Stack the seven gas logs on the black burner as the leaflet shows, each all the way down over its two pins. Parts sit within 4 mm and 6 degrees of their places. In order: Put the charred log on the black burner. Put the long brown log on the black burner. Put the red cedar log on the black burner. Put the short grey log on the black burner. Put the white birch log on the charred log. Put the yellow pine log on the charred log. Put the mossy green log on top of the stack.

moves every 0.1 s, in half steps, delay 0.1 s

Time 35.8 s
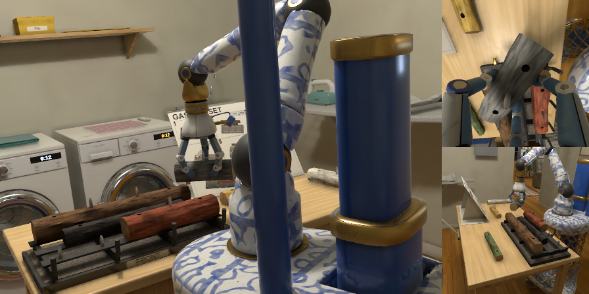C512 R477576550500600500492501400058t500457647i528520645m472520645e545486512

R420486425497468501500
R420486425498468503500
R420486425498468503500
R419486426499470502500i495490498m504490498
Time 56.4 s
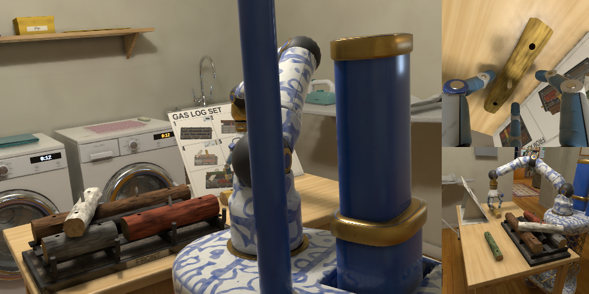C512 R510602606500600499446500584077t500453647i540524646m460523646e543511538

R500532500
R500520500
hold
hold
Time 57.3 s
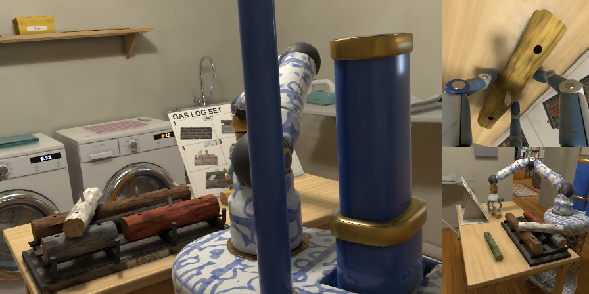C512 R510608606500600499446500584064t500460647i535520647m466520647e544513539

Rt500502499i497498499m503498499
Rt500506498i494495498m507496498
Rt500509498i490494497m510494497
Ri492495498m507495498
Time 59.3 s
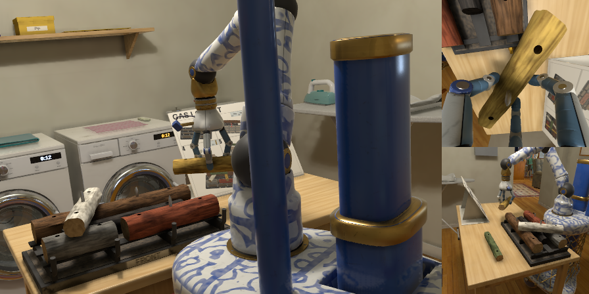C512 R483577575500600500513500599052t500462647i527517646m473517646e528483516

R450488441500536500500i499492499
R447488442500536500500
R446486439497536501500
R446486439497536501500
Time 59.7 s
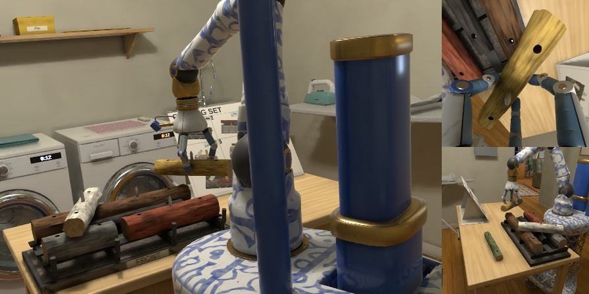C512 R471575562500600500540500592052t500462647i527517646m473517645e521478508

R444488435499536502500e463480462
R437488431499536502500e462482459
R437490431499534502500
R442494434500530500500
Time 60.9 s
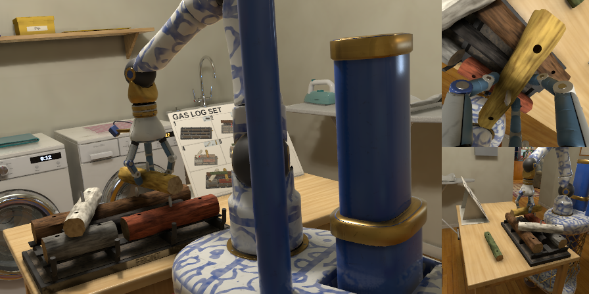C512 R449574536500600499573501568052t500461647i527516646m473517645e509473496

R509508501
R507512500
R503516499
R500518500
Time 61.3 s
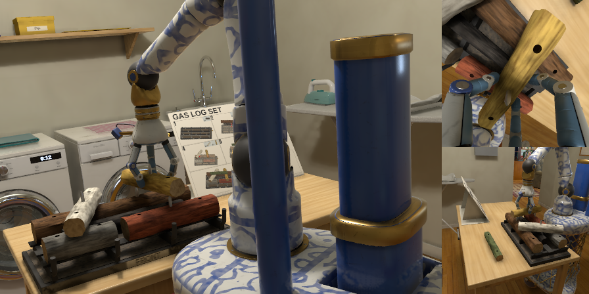C512 R450576536499600498573502568052t500461647i527516646m473517645e509473497

R498518499
R500518500
R500518500
R500518500
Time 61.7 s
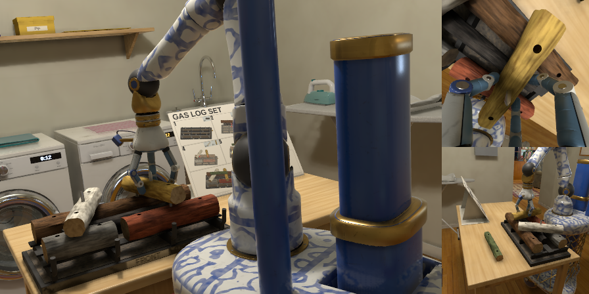C512 R450580536499600498573502568052t500461647i527516646m473517645e509474500

R500514500
R500508500
hold
hold
R500500500t500506499i499496500m500496500
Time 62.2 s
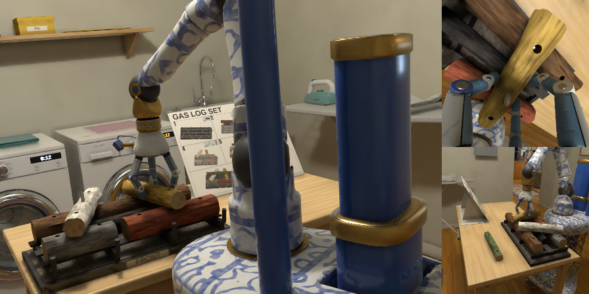C512 R450583536499600498573502568053t500461647i527517646m473517646e509475503

R500498500t500501500i499500500m500500501
Rt500499500i501500500m499500500
R500494500t500499500i502501500m498501500
R496472502t500498500i503501500e497492479
R490450508500498500500t500498500i503501500m497501500
R474444519500490500500t500494499i509504500m492504500
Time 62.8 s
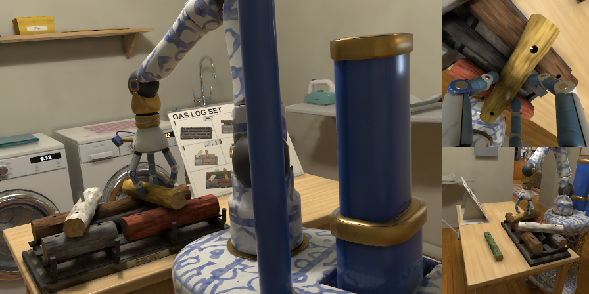C512 R449579537499600499573502568057t500459647i529518646m471518646e509474501

R458450532500480500500t500496499m492504500
R448468540500470500500t500499500m493503501
R445484538500464500500
R447498537500462500500
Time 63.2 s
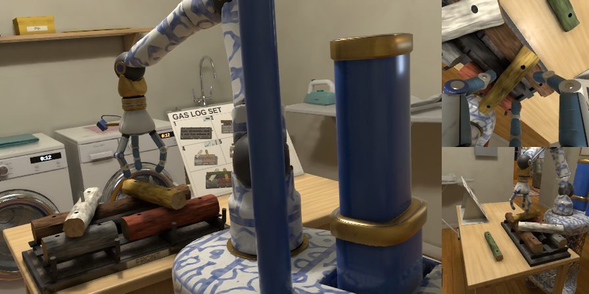C512 R440570543499600498560502580071t500455646i537522646m463522646e508476506

R448504536502462501500i501500501
R452508533502464501500e470534547
R453510532502464501500
R453510532502462501500
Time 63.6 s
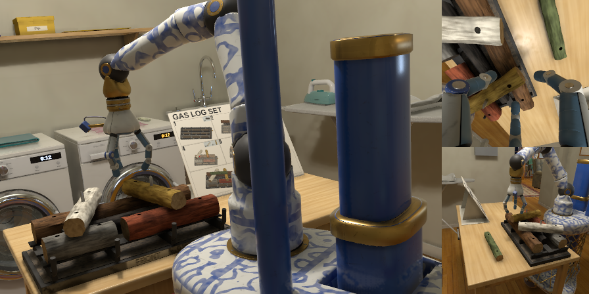C512 R428571552500600498532502595072t500456647i538522647m462522647e500486522

R456510531502462501500
R457512529502464501500
R456510531502464501500
R456510531502462501500
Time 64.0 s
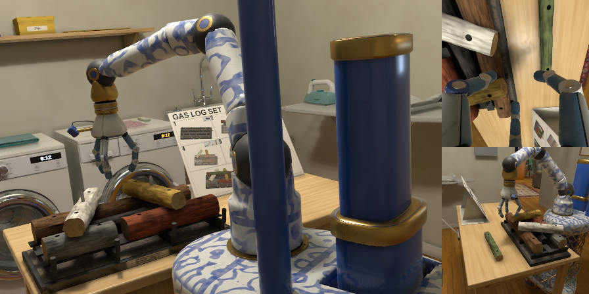C512 R418573559500600498504502600072t500456647i538522647m462522647e493495530

R454512530502462501500e468550534
R454512530502464501500e465552532
R455514533502464501500
R452516533502464501500
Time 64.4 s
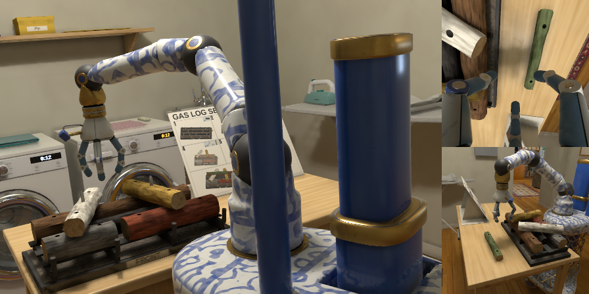C512 R409576565500600498476502597072t500456647i538522647m462522647e484507536

R451520535502462501500
R448528536502462501500
R451536532503466502500
R463542524503476502500
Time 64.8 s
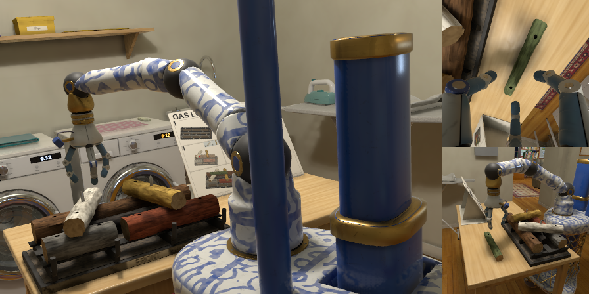C512 R399581572500600498453502588072t500456647i538522647m462522647e474516538

R477540516502486501500
R490524508
R496508502
hold
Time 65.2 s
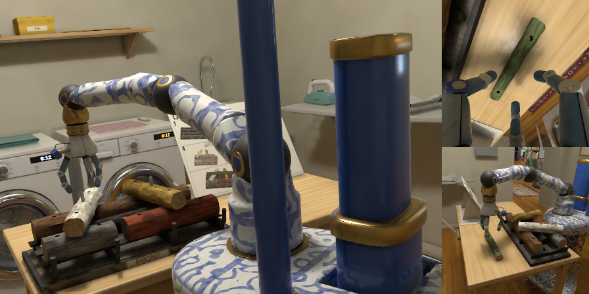C512 R395588575499600499445501584072t500456647i538522647m462522647e467525537

hold
R499520497t500502500i498499500m502499500
R499542497t500504499i495497499m505497499
R498556499t500502500i498499500m501499500
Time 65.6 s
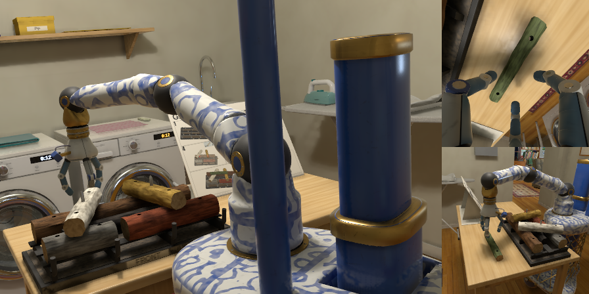C512 R395591575499600499445501584070t500457647i537521647m463522647e467525538

R498562499501500498500
R501556498i501501500m499501500
R499546497
R500540500
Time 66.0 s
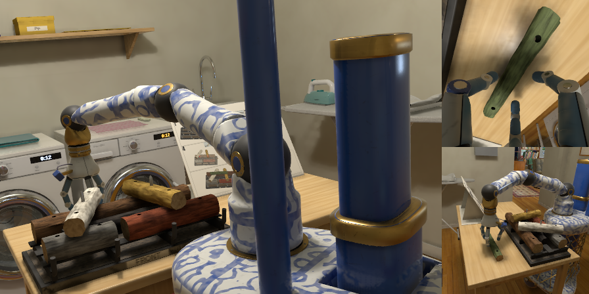C512 R395603574500600499445501584067t500458647i536521647m464521647e467530540

R499534502
R500520500
R500506500
hold
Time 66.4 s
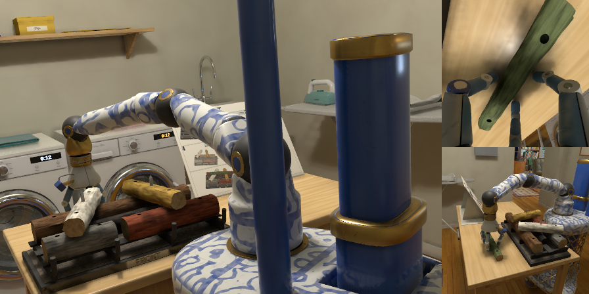C512 R394609574500600499445501584068t500458647i536521647m464521647e467533540

hold
Rt500506500i495497500m505497500
Rt500511500i490494500m510494500
Rt500512500i490494500m510494500
Rt500502500i499499500m501499500
Rt500502499i498499499m502498499
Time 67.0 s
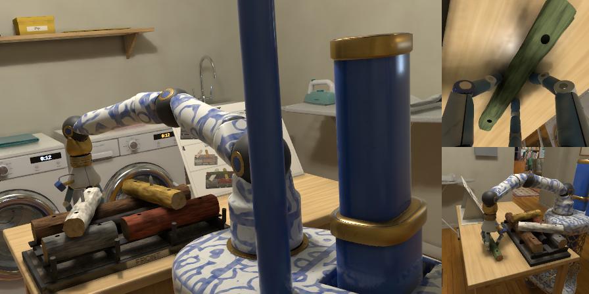C512 R394609574500600499445501584050t500467647i529517647m471517647e467533541

Rt500505497i494496497m506496497
R500488500i493495497
R501468498t500509498i492495498m508495498
R501442498
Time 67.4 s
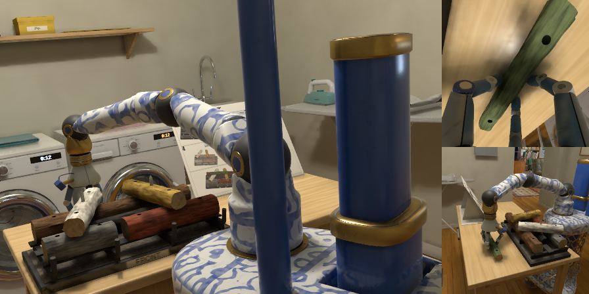C512 R394607574500600499445501584045t500467646i525516645m475516645e467533540

R500420500t500509498i496495499m504495499
R502404497m503494499
R509396487500502500500
R521400471
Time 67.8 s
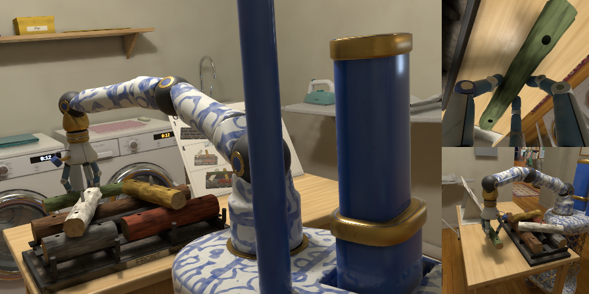C512 R395589574500600500445500584043t500468646i523516645m477516645e468526538

R533414452t500508498i496495498m505495498
R544430436498502499500e562420485
R554446423
R560460415497502501500
